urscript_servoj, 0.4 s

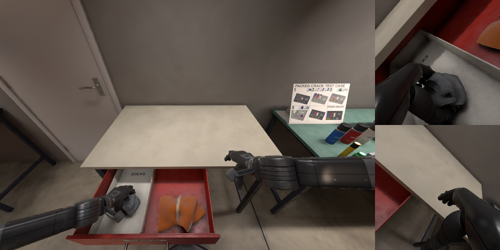R joints 103 62 -116 143 -141 68 -94, 367 -189 248, 6 1 -100, 99 13 6, 96, tips 15 -13 123, 21 106 124, 4 107 125, -12 107 121, -28 105 102. L joints 37 73 -84 117 9 -36 69, 337 289 29, -1 0 -100, -96 26 1, 66, tips 15 -7 124, 21 -87 125, 4 -88 125, -13 -88 122, -27 -88 110. Torso joints 304. Base. Camera 93 -1 712, 78 -1 -63, -2 -100 0
servoj([1.8004, 1.0889, -2.0284, 2.4898, -2.4684, 1.1902, -1.6415]) # right
rq_move(0) # right
set_thumb([0.015, -0.013, 0.123]) # right
set_index([0.021, 0.106, 0.124]) # right
set_middle([0.004, 0.107, 0.125]) # right
set_ring([-0.012, 0.107, 0.121]) # right
set_little([-0.028, 0.105, 0.102]) # right
servoj([0.6390, 1.2698, -1.4631, 2.0507, 0.1567, -0.6252, 1.2124]) # left
rq_move(80) # left
set_thumb([0.015, -0.007, 0.124]) # left
set_index([0.021, -0.087, 0.125]) # left
set_middle([0.004, -0.088, 0.125]) # left
set_ring([-0.013, -0.088, 0.122]) # left
set_little([-0.027, -0.088, 0.110]) # left
set_torso([0.304])
set_base([0.000, 0.000, 0.0000])

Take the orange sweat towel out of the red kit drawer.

set_thumb([0.015, -0.012, 0.123]) # right
set_ring([-0.013, 0.107, 0.121]) # right
servoj([0.6457, 1.2775, -1.4618, 2.0638, 0.1690, -0.6310, 1.2047]) # left
set_little([-0.027, -0.090, 0.109]) # left
set_base([0.000, 0.000, 0.0005])
